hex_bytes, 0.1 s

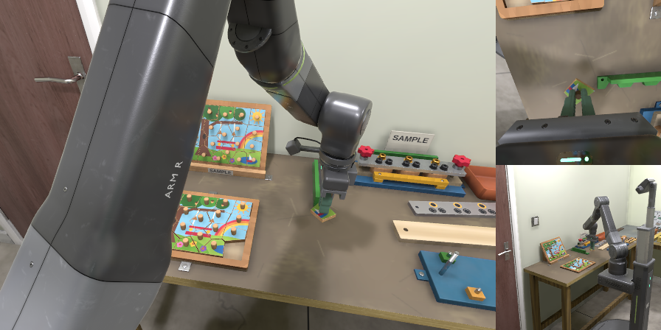R 183 446 449, 1 100 1, 16 -1 99, 10. Base. Camera 1331, 1 60 80, 100 -2 0

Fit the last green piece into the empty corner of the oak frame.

8F376C8027FE7FA8ACFF3800800800
